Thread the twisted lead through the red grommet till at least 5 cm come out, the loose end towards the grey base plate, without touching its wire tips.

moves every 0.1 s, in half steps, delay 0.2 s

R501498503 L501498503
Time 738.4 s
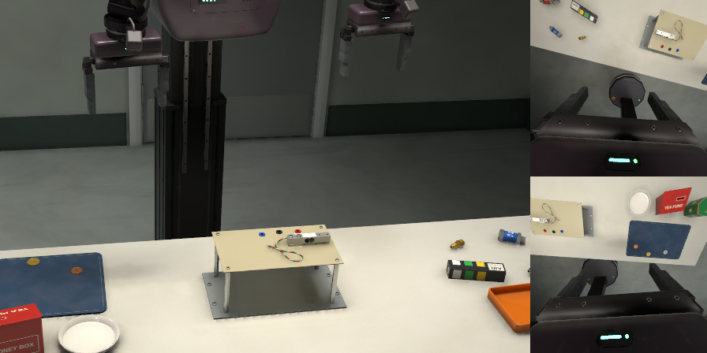C529 R452663593500600500407500463110e406586652 L561660641500600500407500463110e578579715

hold
R494498501
R487496499499502497500 L500500504
R479492496498504496500
R471490494496504495500
R462490493495506492500
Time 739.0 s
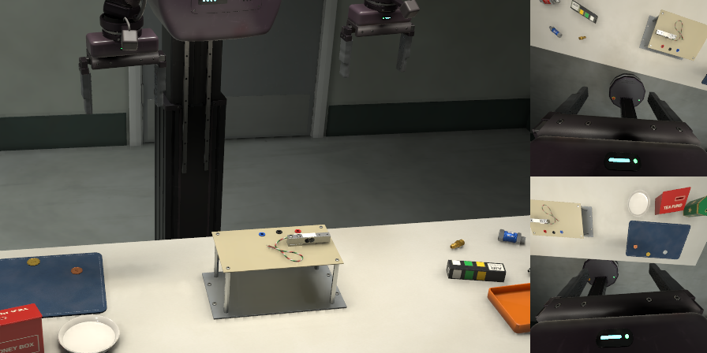C529 R450663592501600500407501464110e405586653 L561660641500600500407500463110e578579715

R454490490496508491500
R447490490496508491500
R443490490496508488500e462508519
R437494491494508487500e457512523
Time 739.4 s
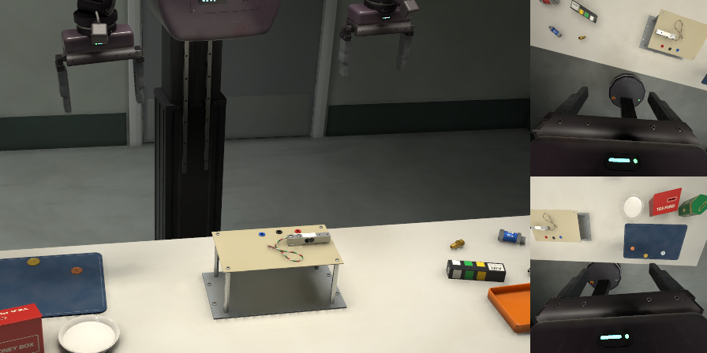C529 R439660589508600497405507469110e395588657 L561660641500600500407500463110e578579715

R433498494495510485500e452522524
R434504496495510482500e449530525
R434510499496510481500e448536526
R437518503494508480500e450540528
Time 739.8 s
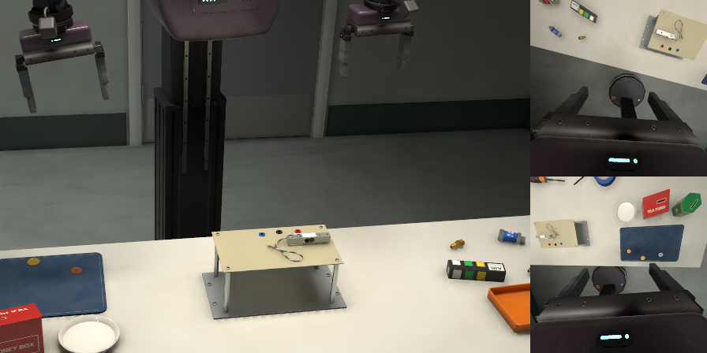C529 R427660587518598493405516475110e386591661 L561660641500600500407500463110e579579715

R442528506495508478500
R453536508496506476500
R461544509495506473500
R475554510495506473500e461576525
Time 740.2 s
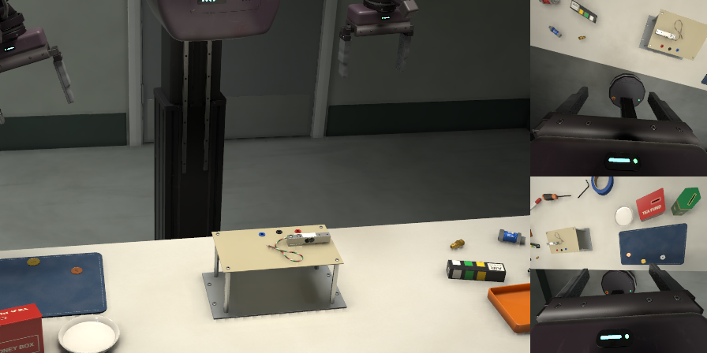C529 R413666587534593488407531480110e373601669 L561660641500600500407500463110e578579715

R491562511496504472500e470576521
R511566512495500471500e479582518
R533568511496496469500e486590508
R556568512496494469500e499596502 Le497500493
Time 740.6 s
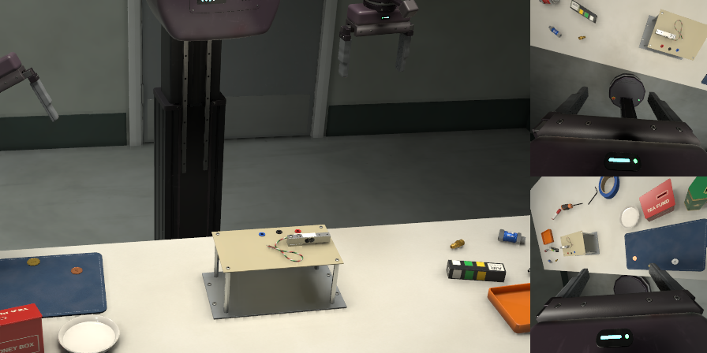C529 R409678588553583484415550481110e364619674 L561660641500600500407500463110e579579715

R577568513494492468500e508600495
R602558510492488467500e522598488
R625550512492484467500e534598479
R646534511492480467500e550594472
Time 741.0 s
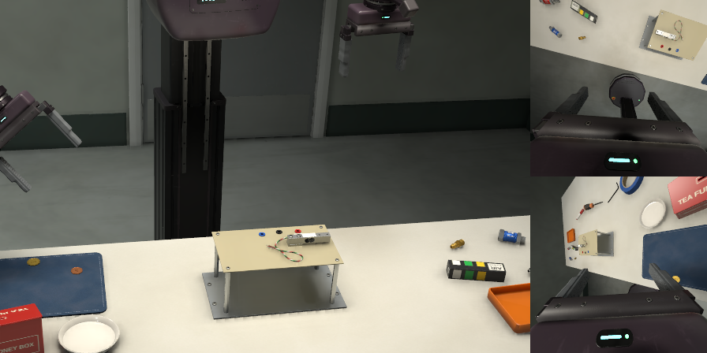C529 R426695590575565485434570473110e365646675 L561660641500600500407500463110e579579715

R660520515490478468500e561588463
R673506518489476469500e572580460
R665514519499482483500e579564453
R647532514513492506500e586546445
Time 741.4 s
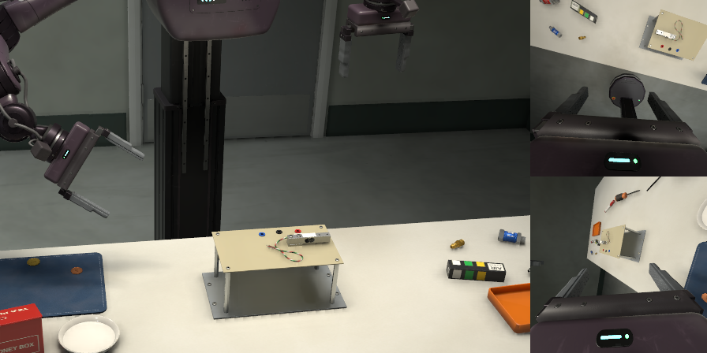C529 R461701592590544496458581459110e377665668 L561660641500600500407500463110e579579715

R634542516519498522500
R628538519518498528500
R622526520513496532500
R616516523505494534500
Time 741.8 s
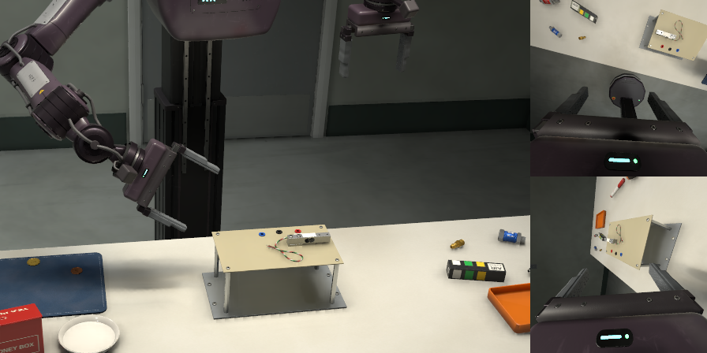C529 R488708595586551504453582466110e391672659 L561660641500600500407500463110e579579715

R604508523498494537500
R582504516493498538500e586466450
R556504502488504542500e573454456
R534502491483508542500
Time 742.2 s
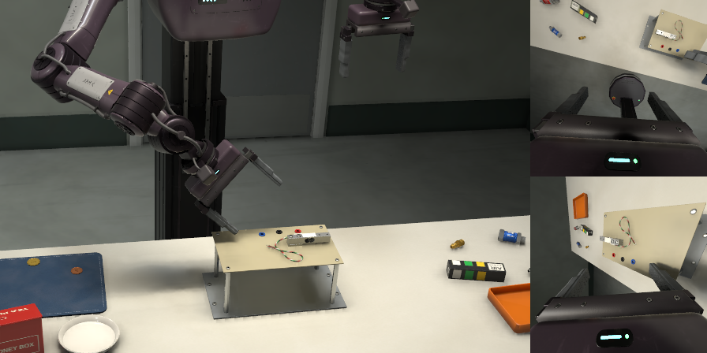C529 R513712599569571509435568466110e412671648 L561660641500600500407500463110e578579715

R522496483480508539500
R514488478478508536500
R510480473475508532500e553452479
R508476472474508526500e547452482
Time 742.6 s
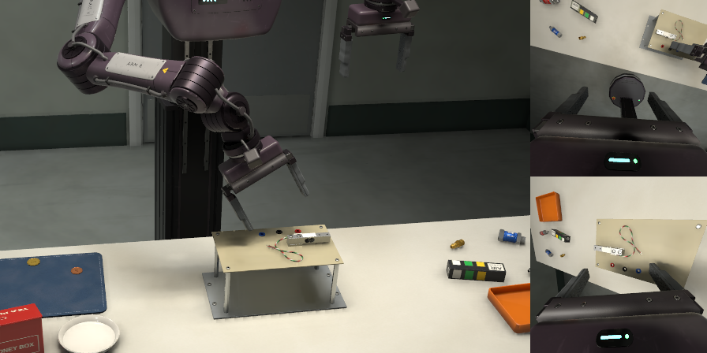C529 R520712595542591493415536462110e430660639 L561660641500600500407500463110e579579716

R504472472473510524500e542460489
R502470475476508520500e540464492
R499470476478506517500e535464493
R497474479483506513500
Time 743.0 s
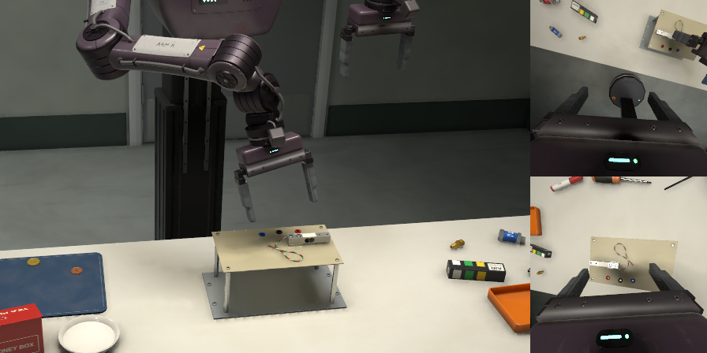C529 R522707589525593475408515463110e436653636 L561660641500600500407500463110e578579716

R498476485485506509500
R497482489489504507500
R499488494492502505500
hold
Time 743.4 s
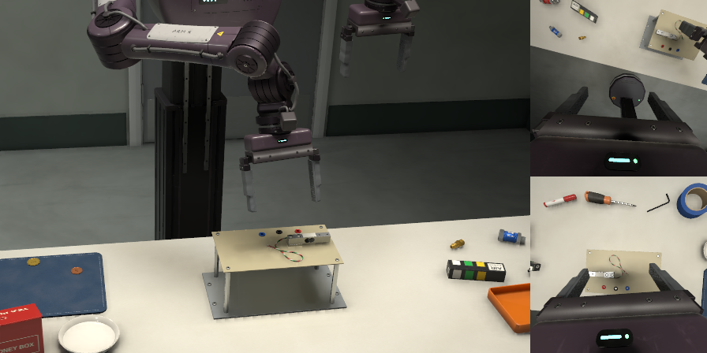C529 R522702584515591461406501466110e442646635 L561660641500600500407500463110e579579716

R498498503
hold
hold
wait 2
R498498503
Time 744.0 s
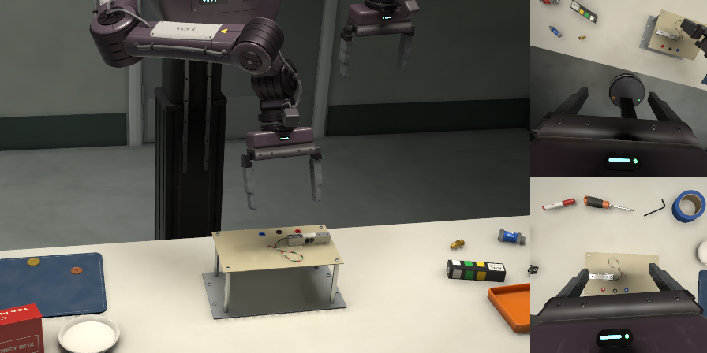C529 R522701584514591460406500467110e443646635 L561660641500600500407500463110e579579716

R497496505
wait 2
R497514498500504500460e507494500
R495532492500508500460e507494500
R495548490500510500460e508506503
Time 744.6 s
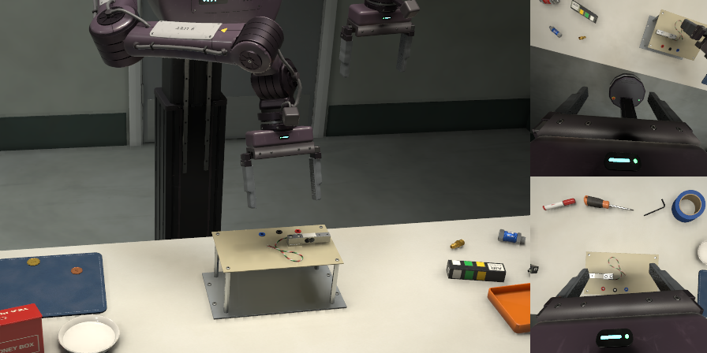C529 R522701584514591460406500467110e442646635 L561660641500600500407500463110e579579716

R493558489500512500500
R493558493500514500460
R495550497498512499460
R497536501498508499460
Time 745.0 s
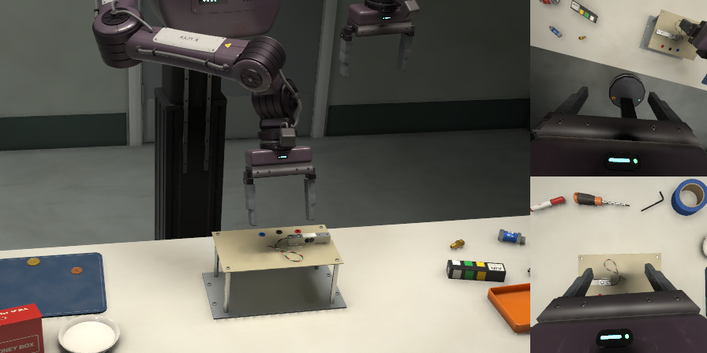C529 R521713581510591460403500475081e444648636 L561660641500600500407500463110e579579716

R498522503500506500463
R499510502
R497506501
hold
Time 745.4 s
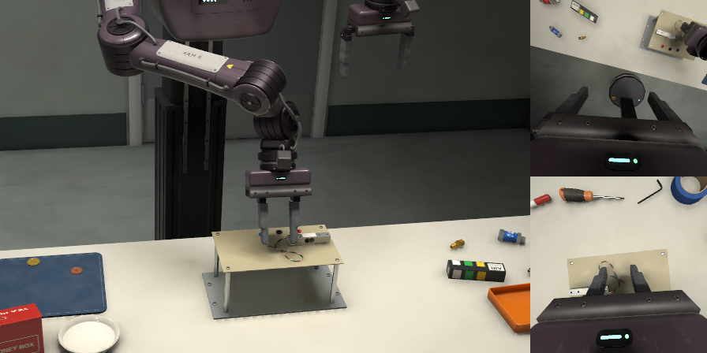C529 R520720581508591459402500481035e445651637 L561660641500600500407500463110e579579716

R498500503
hold
R498498503
hold
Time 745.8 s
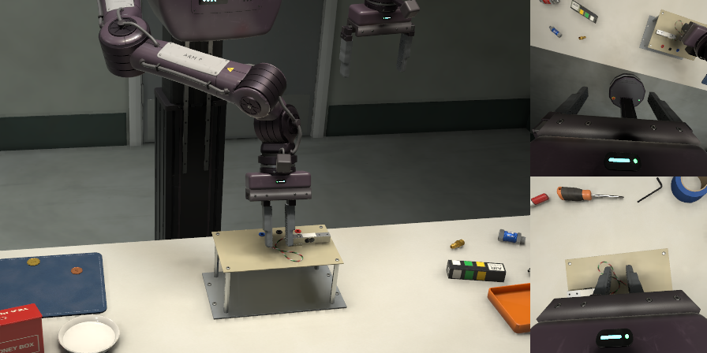C529 R520721580507591459402500481026e445651637 L561660641500600500407500463110e579579716

hold
R498500503
R499504502
R499506502
R499506502
R499508502
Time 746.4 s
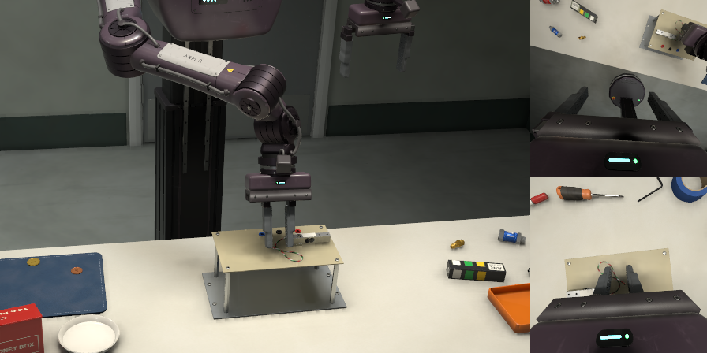C529 R521722580508591459402500481026e446652637 L561660641500600500407500463110e579579716

R499508502
R498508503
R498508503
R497508501
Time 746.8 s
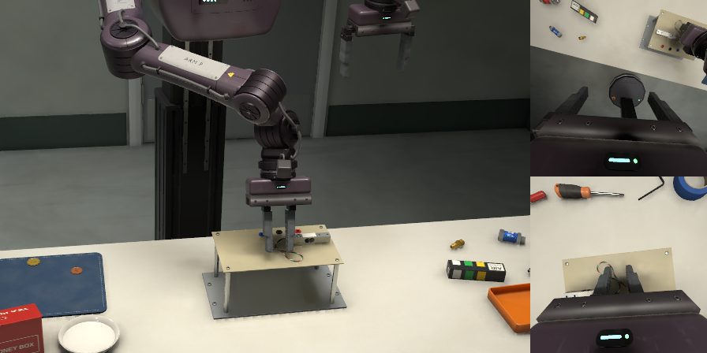C529 R521724580507591459402500481026e446653638 L561660641500600500407500463110e579579716

R499506502
R498506503
R498506503
R498498503
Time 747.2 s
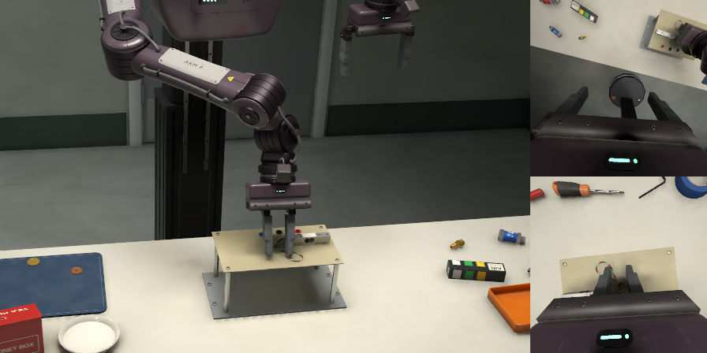C529 R521726580508591459402500481026e446653638 L561660641500600500407500463110e579579716

hold
hold
hold
hold
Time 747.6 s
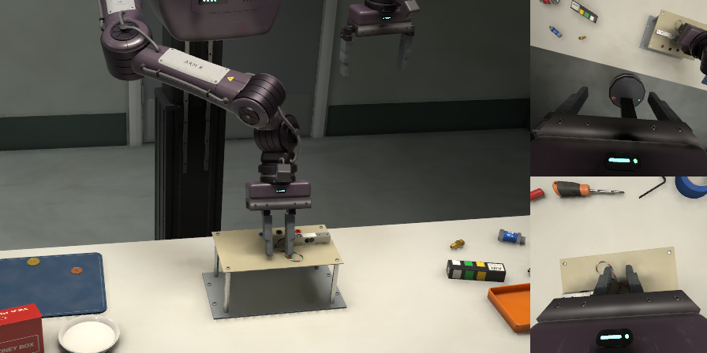C529 R521726580508591459402500481026e446653638 L561660641500600500407500463110e579579715

hold
R496498502500500500474 L488510497501500503460
R496498500 L476524490501498506460
R489494488502498497500 L465540480504498509460
R476488478503496492500 L458550473504498512500
R454486476505494484500 L453554473506498513460
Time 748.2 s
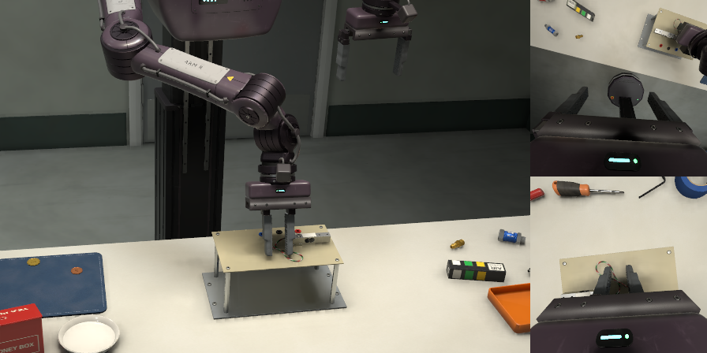C529 R521726580507591459402500481023e446653638 L559663640498600501407498463110e579580713

R437486484510490476500 L450552474505498515460e497550448
R428488502515488469500 L448552477505498515460e499556450
R428490521516490467500 L450552478505496515464e490550451
R431492539515492472500 L453552477505496515500e486550454
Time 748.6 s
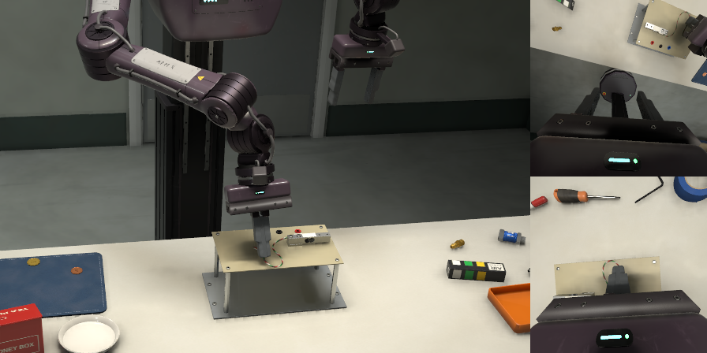C529 R510723575523591465404515476000e425655637 L548676633486599506409489461053e578592701

R437492552514492474500 L454554479505498518500e488562452
R448494564516490475500 L457556478507496519500e484564454
R459494576517490477500 L456554477507496519500
R476494584514492481500 L453552480507498519500
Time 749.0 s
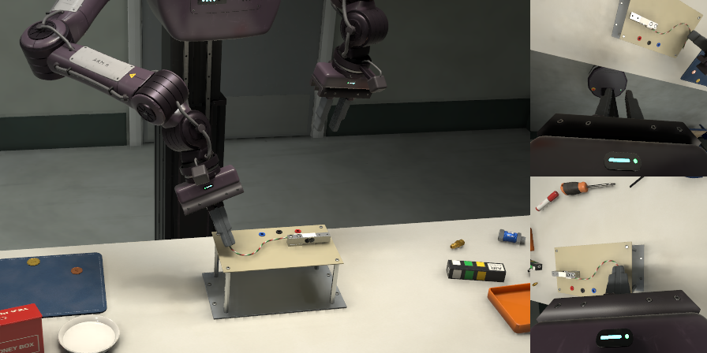C529 R497722582541588476410535473000e407657642 L539687628476597510411482458024e577600694

R490494591515492483500 L452552482508496521500e472570461
R508494592516490486500 L454552483510496522500
R523494588514490485500 L456552484510496522500
R537496584517492485500 L456548487510496525500
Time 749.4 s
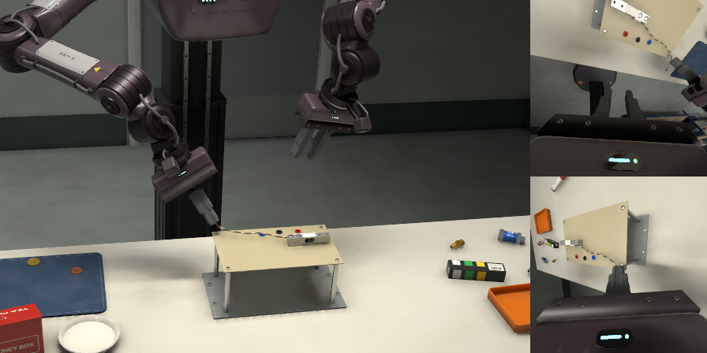C529 R490720602557582491420552472000e389658651 L527700622459590516416470454024e570617684

R545496578518492483500e505514503 L459542491510496525500
R544496561516494486500 L464536494511496524500
R536498544512496489500 L469530500511496524500
R522498528507496493500 L476520504509496520500
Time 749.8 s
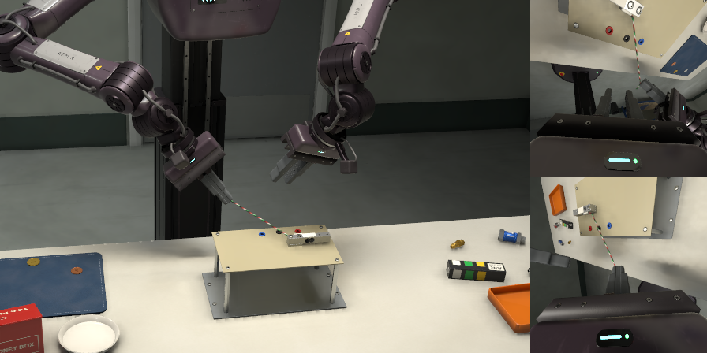C529 R498720617565576502427564474000e388660653 L519710619445581521423461449024e563626680

R511498516505498496500 L484510507506498513500
R504498512 L490504508502498508500
L495502508501498506500
hold
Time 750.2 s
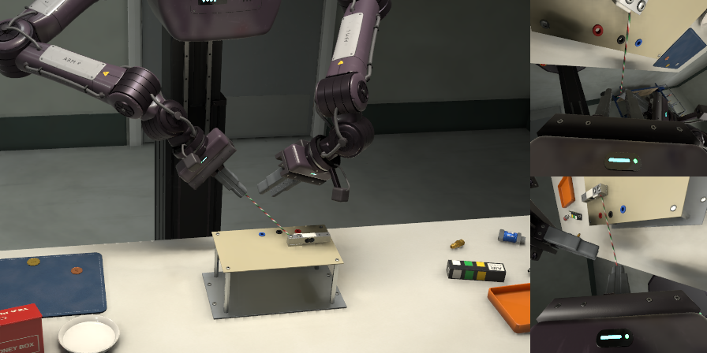C529 R504719623570571508432570477000e389662654 L513715618433570526431454444024e556635677

hold
hold
hold
hold
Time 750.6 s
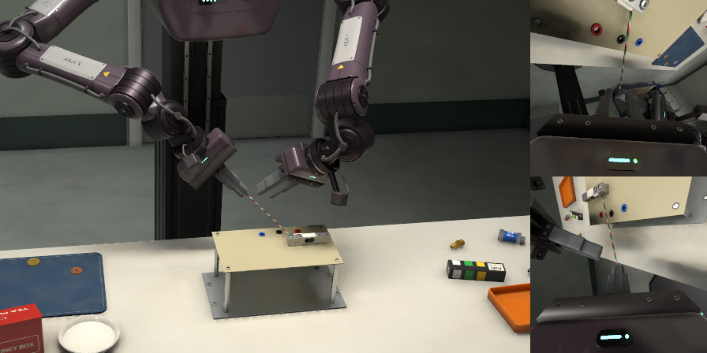C529 R504719623570571508432570477000e389662654 L513715618432568526432453444024e556636677

L501496510
L501494513
L500496512
hold
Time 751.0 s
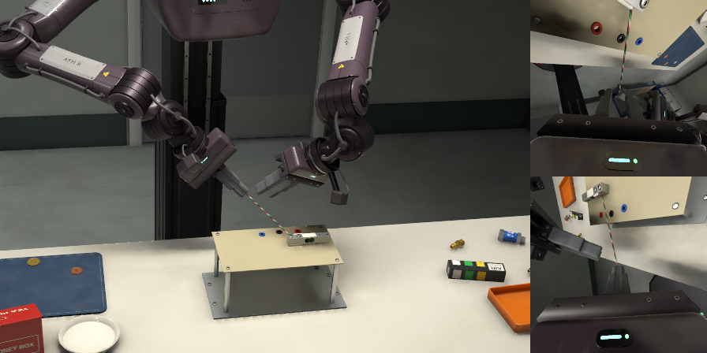C529 R504719623570571508432570477000e389662654 L513715618432568526432453444024e557636677

hold
hold
L496500507
L492504505
L488510504
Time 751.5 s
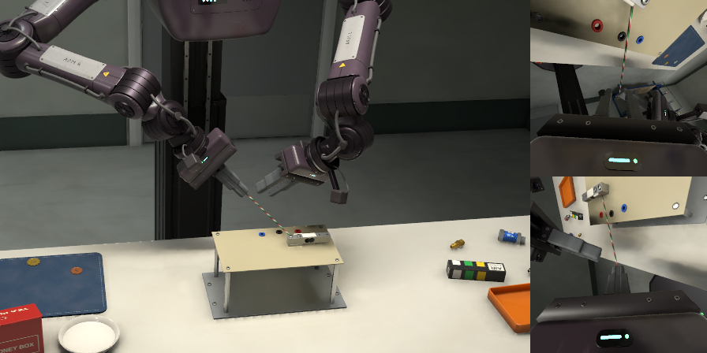C529 R504719623570571508432570477000e389662654 L512715619432568526432453444024e557636677

L484514507
L483516508
L486516508500500500476
L489512507
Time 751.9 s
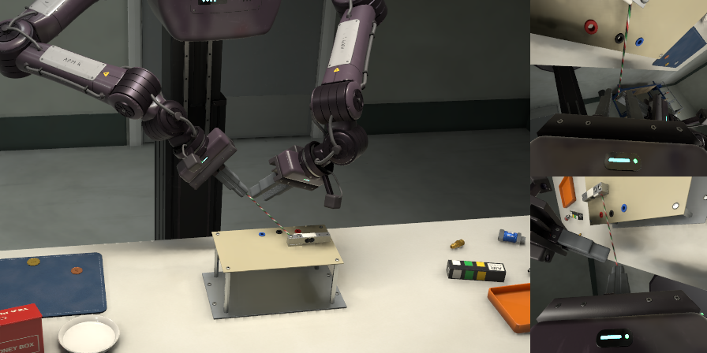C529 R504719623570571508432570477000e389662654 L509719619432568526432453444024e555638677

L492508509
L496504510
hold
hold
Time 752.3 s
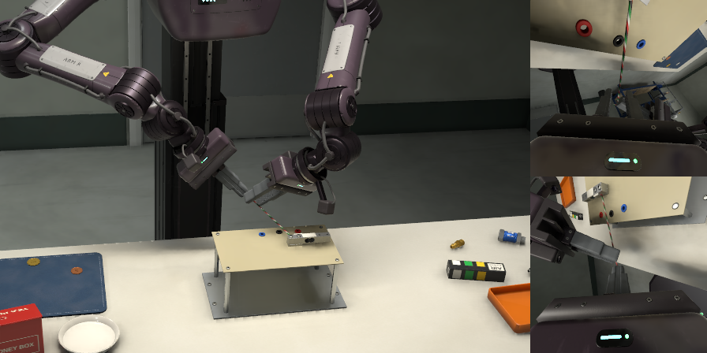C529 R504719623570571508432570477000e389662654 L507721619432568526432453444010e553640677

hold
hold
hold
hold
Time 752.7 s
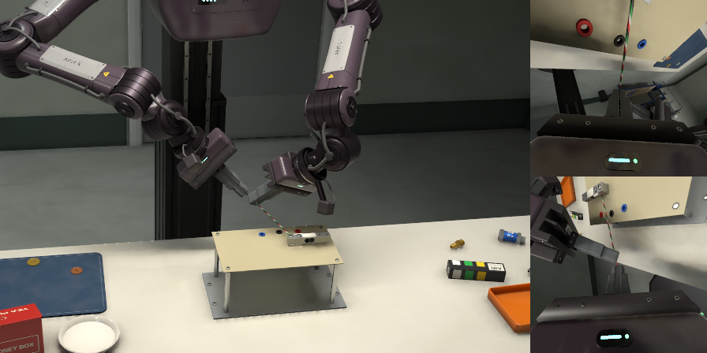C529 R504719623570571508432570477000e389662654 L507721619432568526432453444001e553640677

hold
hold
R500498504500500500500
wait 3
R501498503500500500500
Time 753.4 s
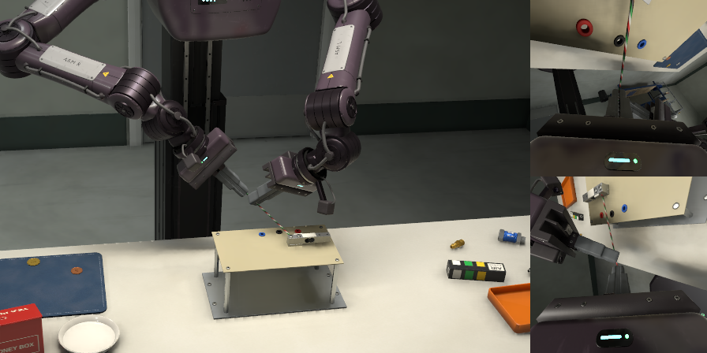C529 R504719623571570508433570477000e389662654 L507721619432568526432453444001e553640677

hold
hold
hold
hold
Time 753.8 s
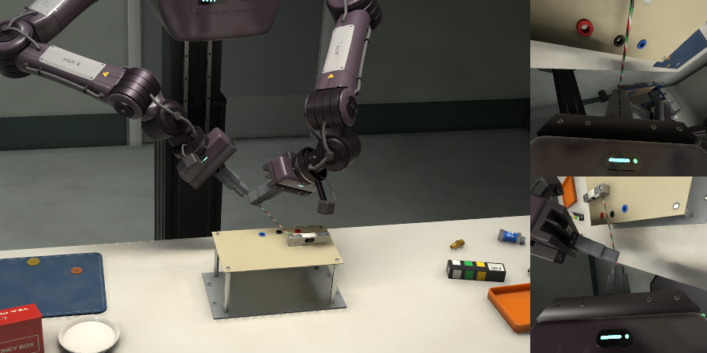C529 R504719623571570508433571478000e389662654 L508721619432569526432453444001e553640677

hold
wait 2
R501498503500500500522
hold
hold
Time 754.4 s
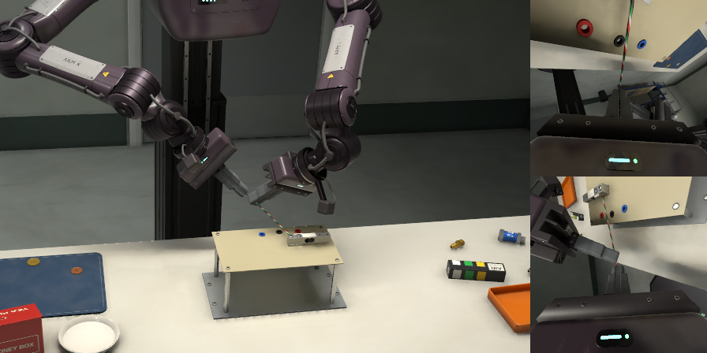C529 R504719623571570508433570478000e389662654 L508721619432569526432453444001e553640677

hold
hold
hold
R501496503
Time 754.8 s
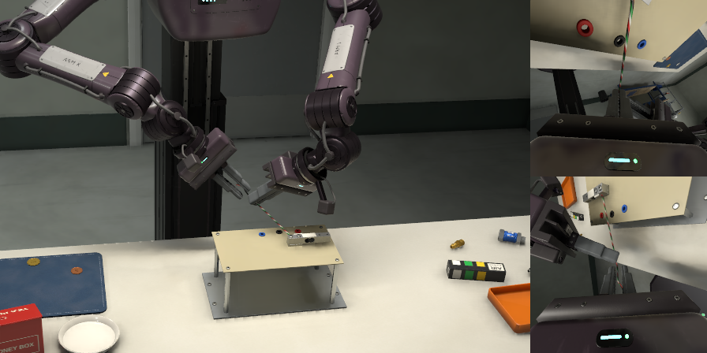C529 R504719623571570508433571478022e389662654 L508721619432569526432453444001e553640677

R490488501501498503500
R480478494
R484474476498502499500
R497476460496508495500
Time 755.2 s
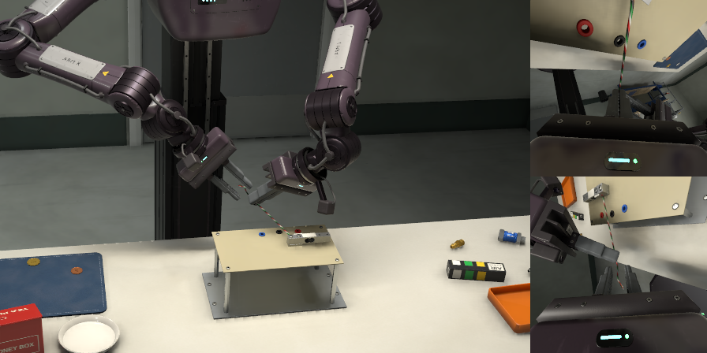C529 R503718623570571509432570477022e389662654 L508721619432569526432453444001e553640677

R519486443494512491500 L502494504495500497500
R538500436490516489500 L506488501488500493500
R548506435490518489500 L513484499480500487500
R550506435490518489500 L518478497474500481500
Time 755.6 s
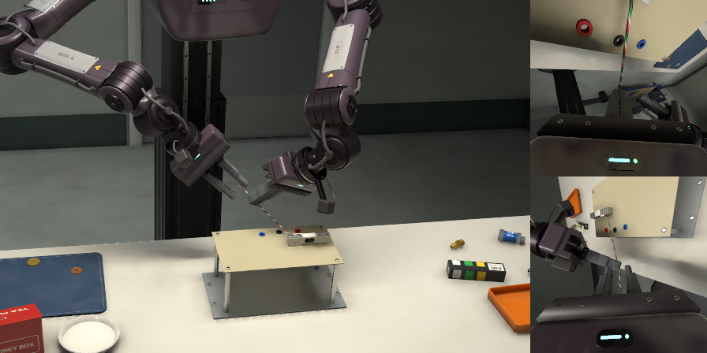C529 R504714612574567501434572479022e391662652 L508720618433571524431453445001e556638677

R549504434490518489500 L520474494471502479500
R545504436489518491500 L517476492471502479500
R536504447491514492500e539512487 L515478491471500479500
R524502461493510493500 L515478491471500479500
